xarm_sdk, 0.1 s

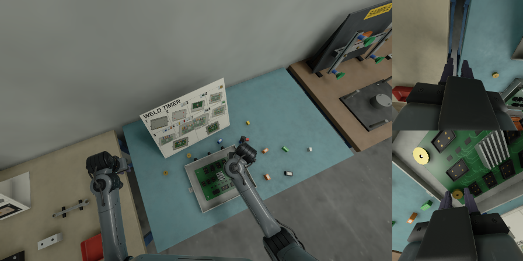R 365 -188 893, 0 0 -100, 4 100 0, 32. L 301 349 936, 0 0 -100, 38 -93 0, 22. Base. Camera 216 2 1714, 36 1 -93, 3 -100 0
right.set_servo_cartesian([364.8, -187.7, 893.0, 180.0, 0.1, 177.9])
right.set_gripper_position(285)
left.set_servo_cartesian([300.9, 349.0, 936.3, 179.9, 0.0, 22.2])
left.set_gripper_position(202)
base.move(0.0, 0.0, 0.0)

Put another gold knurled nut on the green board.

right.set_servo_cartesian([364.3, -189.3, 897.5, 180.0, 0.1, 178.2])
left.set_servo_cartesian([300.8, 348.7, 936.0, 179.9, 0.0, 22.2])
base.move(0.2, -0.1, 0.0)
